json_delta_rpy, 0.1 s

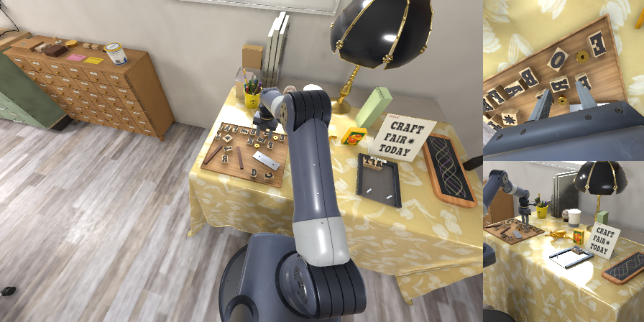R 631 227 68, 1 0 -100, -16 -99 0, 49. Base. Camera 10 173 751, 54 15 -83, 26 -96 0

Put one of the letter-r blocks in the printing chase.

{"arm": {"position": {"x": -0.2, "y": 2.2, "z": -2.9}, "rotation": {"roll": 0.2, "pitch": 0.1, "yaw": 0.1}}}
